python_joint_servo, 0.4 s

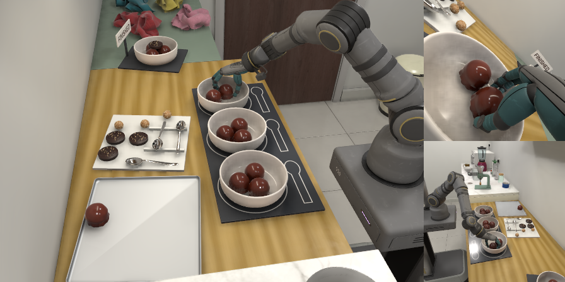R joints 27 43 -42 98 98 44 -103, 410 -413 34, 16 -7 -98, 90 -40 18, 50, tips 13 7 105, 18 70 105, 3 70 105. Torso joints 488. Base. Camera 625 615 697, -13 -76 -64, -99 16 0
arm.servo_j([0.466, 0.744, -0.728, 1.705, 1.707, 0.770, -1.790])
arm.gripper.move(0.050)
arm.move_thumb(0.013, 0.007, 0.105)
arm.move_index(0.018, 0.070, 0.105)
arm.move_middle(0.003, 0.070, 0.105)
torso.move(0.488)
base.move(0.000, 0.000, 0.000)

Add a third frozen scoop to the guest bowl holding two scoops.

arm.servo_j([0.449, 0.712, -0.746, 1.707, 1.663, 0.770, -1.748])
arm.gripper.move(0.053)
arm.move_index(0.018, 0.072, 0.105)
arm.move_middle(0.003, 0.072, 0.105)
